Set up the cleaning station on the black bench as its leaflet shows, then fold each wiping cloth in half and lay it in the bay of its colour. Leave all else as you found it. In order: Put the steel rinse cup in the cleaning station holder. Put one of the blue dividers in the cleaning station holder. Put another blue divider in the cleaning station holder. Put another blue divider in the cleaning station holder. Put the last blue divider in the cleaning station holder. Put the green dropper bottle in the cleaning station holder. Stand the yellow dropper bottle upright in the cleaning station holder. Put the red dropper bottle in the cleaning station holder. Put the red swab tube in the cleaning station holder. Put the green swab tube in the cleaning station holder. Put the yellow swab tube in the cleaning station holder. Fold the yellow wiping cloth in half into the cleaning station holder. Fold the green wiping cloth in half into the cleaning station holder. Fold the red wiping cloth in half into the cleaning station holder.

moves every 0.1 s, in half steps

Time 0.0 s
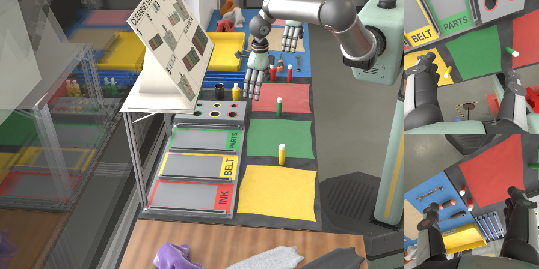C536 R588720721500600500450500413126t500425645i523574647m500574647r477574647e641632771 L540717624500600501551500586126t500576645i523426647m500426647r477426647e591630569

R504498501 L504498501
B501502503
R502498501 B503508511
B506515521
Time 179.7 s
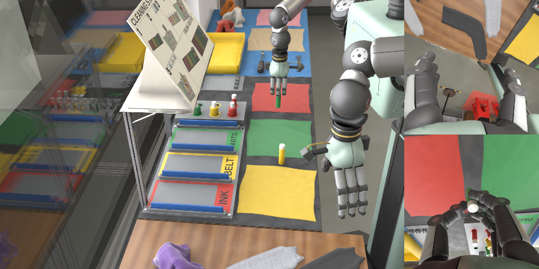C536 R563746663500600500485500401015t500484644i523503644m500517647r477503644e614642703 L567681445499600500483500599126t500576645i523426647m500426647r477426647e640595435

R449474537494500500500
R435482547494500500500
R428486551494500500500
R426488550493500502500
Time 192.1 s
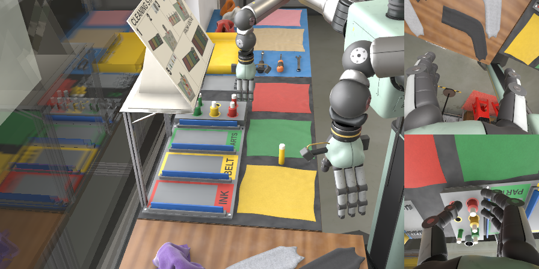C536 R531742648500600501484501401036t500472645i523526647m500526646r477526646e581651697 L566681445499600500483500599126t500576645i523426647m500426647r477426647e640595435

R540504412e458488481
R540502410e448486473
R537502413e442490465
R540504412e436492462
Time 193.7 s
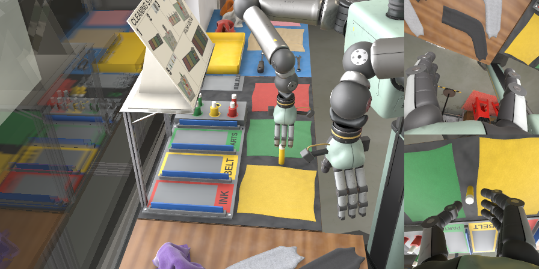C536 R558747581500600501484501401036t500472645i523526647m500526646r477526646e532647641 L567682444499600500483499599126t500576645i523426647m500426647r477426647e640595435

hold
hold
hold
hold
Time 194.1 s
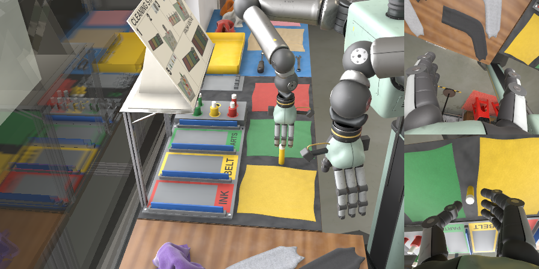C536 R558747581500600500484500401036t500472645i523526647m500526646r477526646e532647642 L567681444499600500483500599126t500576645i523426647m500426647r477426647e640595435

R499498502
hold
R499500504
hold
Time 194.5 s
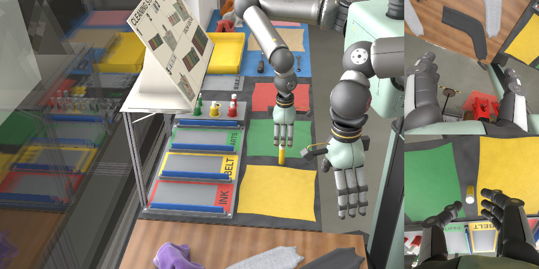C536 R557747581500600500484500401036t500472645i523526647m500526646r477526646e532647642 L567681444499600500483500599126t500576645i523426647m500426647r477426647e640595435

hold
hold
R501504504
R498512506
R498520508
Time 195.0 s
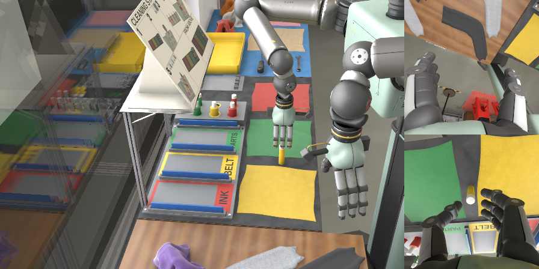C536 R557749582500600500484500401036t500472645i523526647m500526646r477526646e532648643 L567681444499600500483499599126t500576645i523426647m500426647r477426647e640595435

R498524508
R498526506
R499526504
R499522502499498502500
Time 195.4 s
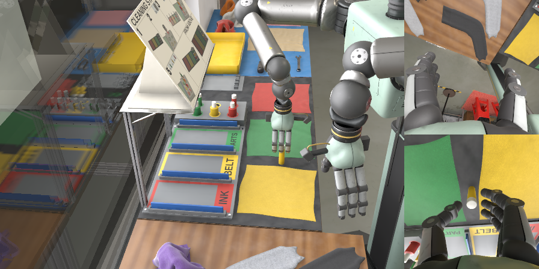C536 R556755582500600500484500401036t500472645i523526647m500526646r477526646e532653643 L567681444499600500483500599126t500576645i523426647m500426647r477426647e640595435

R504514501
R504506501
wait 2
Rt500502500i500498500m500499500r500499500
Rt500506500i500495500m500495500r500495500
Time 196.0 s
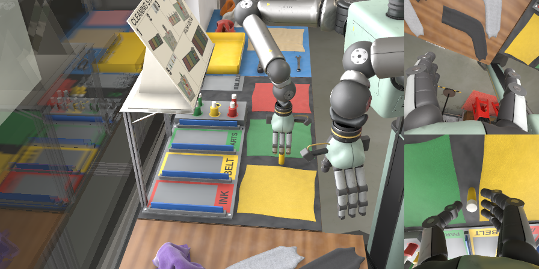C536 R556757582500600500485500401035t500473645i523525647m500526646r477525646e532654643 L567681444499600500483500599126t500576645i523426647m500426647r477426647e641595435

Ri500495500
Rt500506500i500495500m500495500r500495500
Rt500506500i500495500m500495500r500495500
R501500502t500505500i500495500m500495500r500495500
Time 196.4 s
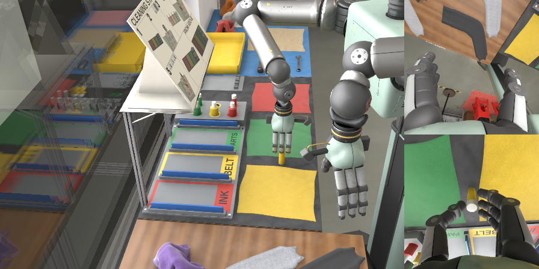C536 R556757582500600500485500401021t500480645i523519647m500519646r477519646e532654643 L567681444499600500483500599126t500576645i523426647m500426647r477426647e640595435

Rt500505500i500495500m500495500r500495500
Rt500505500i500495500m500495500r500495500
Rt500501500i500495500m500500499r500495500
Ri500495500m500501500r500495500
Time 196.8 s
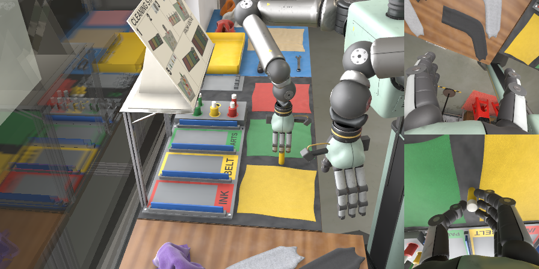C536 R556757582500600500485500401018t500483646i523513647m500518647r477513647e532654643 L567681444499600500483500599126t500576645i523426647m500426647r477426647e640595435

Ri500495500r500495500
Ri500495500r500495500
Ri500494500r500495500
Ri500495500r500495500
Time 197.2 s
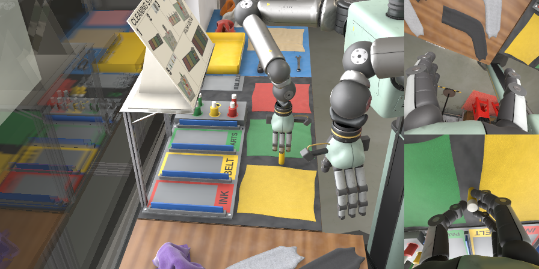C536 R556757582500600500485500401018t500483645i523507647m500519647r477507647e532654643 L567681444499600500483500599126t500576645i523426647m500426647r477426647e640595435

Rt500504498i500499499m500498499r500499499
Rt500508497i500499498m500495498r500499498
Rt500508497i500499498
Rt500505499
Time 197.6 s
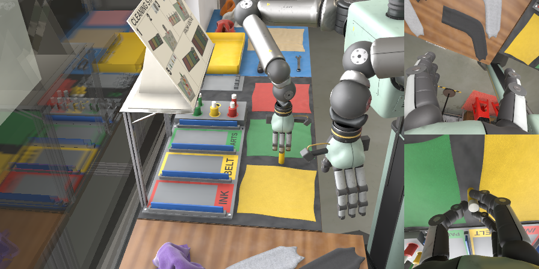C536 R556757582500600500485500401015t500486644i523504645m500519647r477505645e532654643 L567681444499600500483500599126t500576645i523426647m500426647r477426647e640595435

hold
Rm500494499
hold
R502496501t500504498m500493498
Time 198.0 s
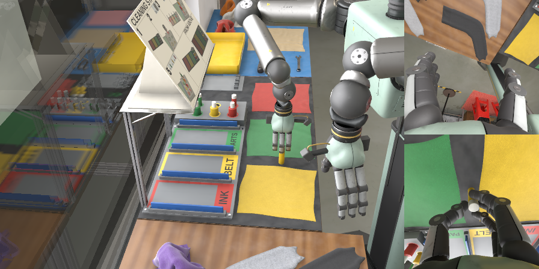C536 R556757582500600500485500401016t500486645i523504645m500519647r477505645e532654643 L567681444499600500483500599126t500576645i523426647m500426647r477426647e640595435

R501486502t500505498r500499500
R501474502
R501460504m500493498
R499452510i500499500e506462514
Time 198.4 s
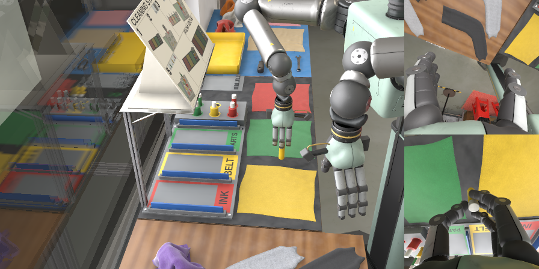C536 R556750583500600500485500401015t500486644i523504645m500519647r477505645e532651644 L567682444499600500483500599126t500576645i523426647m500426647r477426647e640595435

R493454523t500505498m500492498e513460533
R488464540e522470557
R481476561498500499500e538482581
R476484578t500506498r500499500
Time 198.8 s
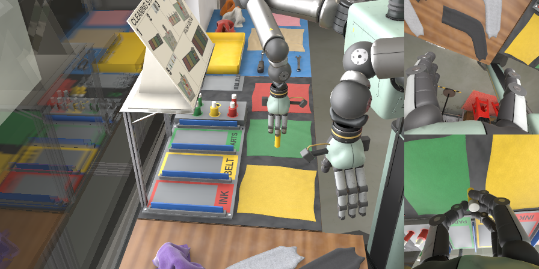C536 R553743593500600499485499401015t500486644i523503645m500519647r477505645e538644656 L567681444499600500483499599126t500576645i523426647m500426647r477426647e641596435

R471488587
R470490589m500491497
R470490589498500499500i500499500
R471488587t500506498m500490497r500499500
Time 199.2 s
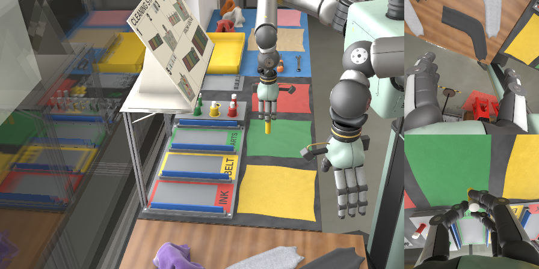C536 R546741612500600498485498401015t500487644i523503645m500519647r477504645e554645678 L567681444499600500483499599126t500576645i523426647m500426647r477426647e641595435

R470490589
R471490587499500502500i500499500
R474490586t500507498r500499500
R475492589
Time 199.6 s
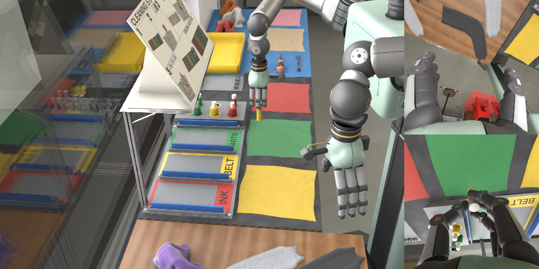C536 R540739631500600497485497401015t500487644i523502645m500519647r477503645e572648692 L567681445499600500483500599126t500576645i523426647m500426647r477426647e641595435

R475494587t500507497m500489496
R477496589
R481498590500500500500t500508497i500499500m500488496r500499500
R483498589
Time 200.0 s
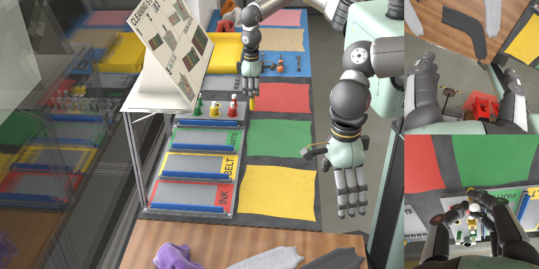C536 R535739651500600496485496401014t500487644i523502645m500519647r477502645e586651699 L566681445499600500483500599126t500576645i523426647m500426647r477426647e640595435

R483500589
R481500590
R481500588
R480500586
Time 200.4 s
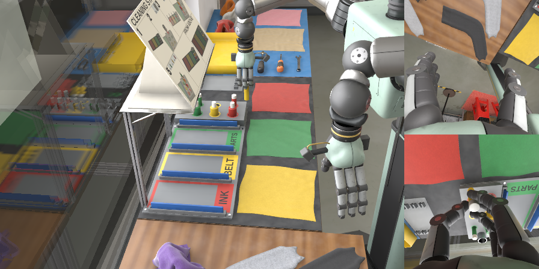C536 R531739671500600496485496401014t500487644i523501645m500519647r477502645e594654701 L567681445499600500483500599126t500576645i523426647m500426647r477426647e640595435

R474498578
R465498567
R445498548
R430498531
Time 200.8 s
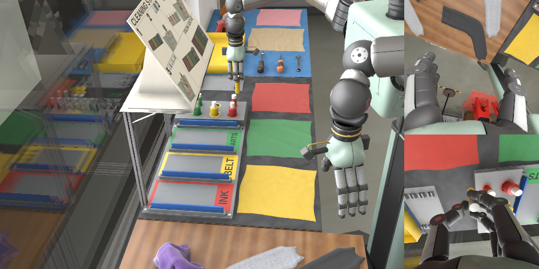C536 R521739684501600496485497401014t500487644i523501645m500519647r477502645e590653700 L567681445499600500483500599126t500576645i523426647m500426647r477426647e640595435

R423500514e430480474
R420500501e424476468
R433500481
R450504466
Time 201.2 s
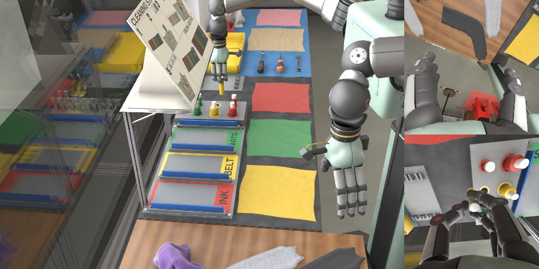C536 R504740683501600497485497401014t500487644i523501645m500519647r477502645e575649694 L566681445499600500483500599126t500576645i523426647m500426647r477426647e640596435

R468512455
R481518454499500502500
R490518465
R495516482
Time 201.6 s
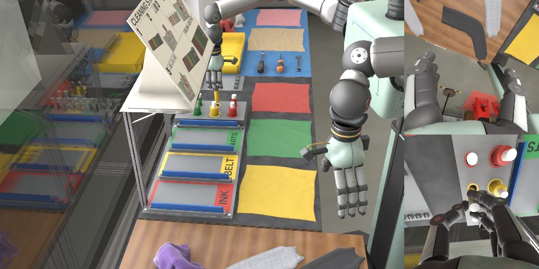C536 R500744675500600497485497401014t500487644i523501645m500519647r477502645e568649690 L567681445499600500483500599126t500576645i523426647m500426647r477426647e641596435

R498508493
hold
hold
hold
Rt500507498i500499500m500487496
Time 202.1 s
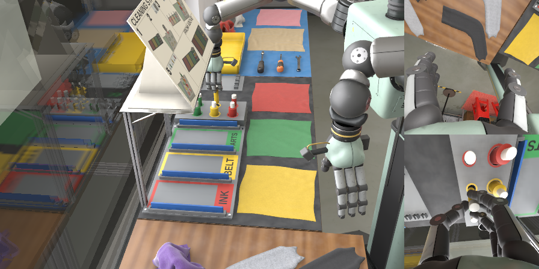C536 R500745675500600497485497401014t500487644i523501645m500519647r477502645e567649689 L567681445499600500483500599126t500576645i523426647m500426647r477426647e641596435

R502496499
R505496497
hold
hold
hold
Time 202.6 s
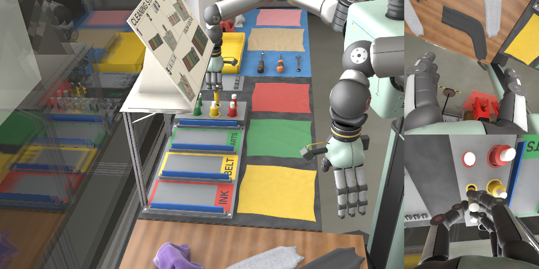C536 R500745674500600497485497401014t500487645i523500645m500519647r477502645e568649690 L567681445499600500483500599126t500576645i523426647m500426647r477426647e641596435

R502500501
R502506501498500501500
R504508499
R504508499
